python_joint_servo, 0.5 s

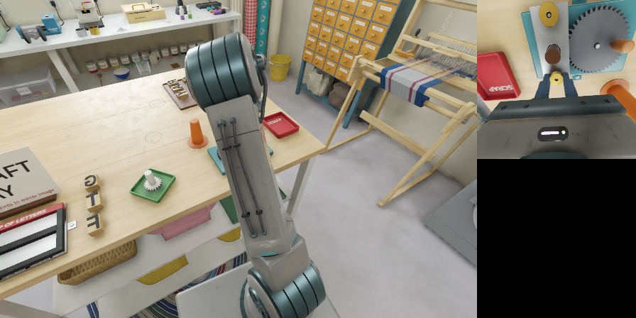R joints -11 32 -37 95 21 61 142, 553 -146 56, 0 0 -100, -9 100 0, 25. Torso joints 416. Base. Head -23 47. Camera -18 119 568, 63 -26 -73, -38 -92 0
arm.servo_j([-0.186, 0.559, -0.652, 1.650, 0.370, 1.069, 2.474])
arm.gripper.move(0.025)
torso.move(0.416)
base.move(0.000, 0.000, 0.000)
head.move(-0.394, 0.826)

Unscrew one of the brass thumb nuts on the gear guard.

arm.servo_j([-0.021, 0.508, -0.408, 1.650, 0.219, 1.039, 1.501])
arm.gripper.move(0.000)
head.move(-0.393, 0.824)
